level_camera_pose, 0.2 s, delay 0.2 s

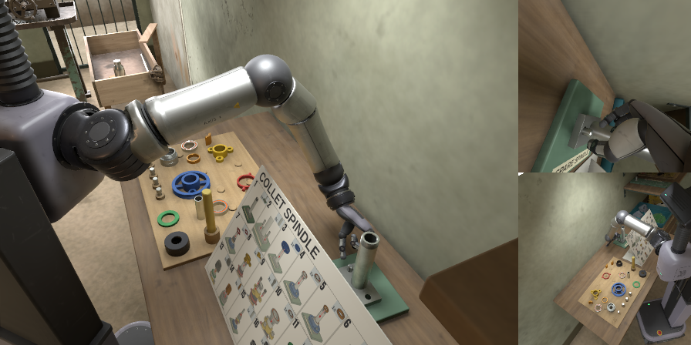R 202 669 530, -25 74 -62, 92 -2 -40, 14, tips 13 21 104, 13 58 105, 6 36 59, -9 34 52. Base. Camera 730, -1 62 78, 100 1 0
R550667382475574438592498460014t500500500i500500500m500500500r500500500 B500500500

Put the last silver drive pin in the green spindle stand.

R545651400499583444600498495017t500497500i500501500m500500504r500500503
